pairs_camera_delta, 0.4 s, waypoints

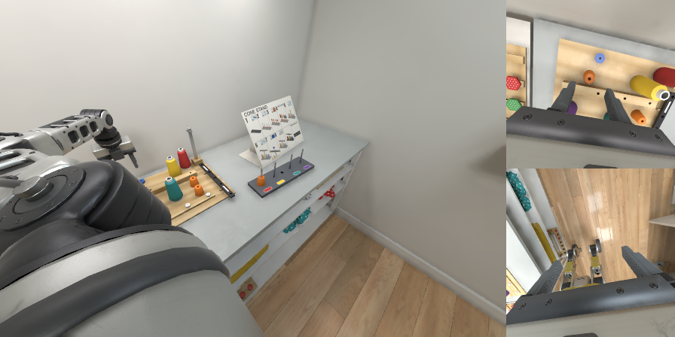R 352 118 111, 0 79 62, 65 47 -60, 110. L -497 -4 661, -11 69 71, 77 -39 50, 54. Base. Head 49 38. Camera 553, 0 -79 -62

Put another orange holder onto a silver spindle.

R: position x=+0 y=+0 z=+0 | L: position x=-1 y=+79 z=+64 rotation rx=+0.1 ry=-0.2 rz=+0.1 | base forward=+0 left=+0 turn_left=+0.0
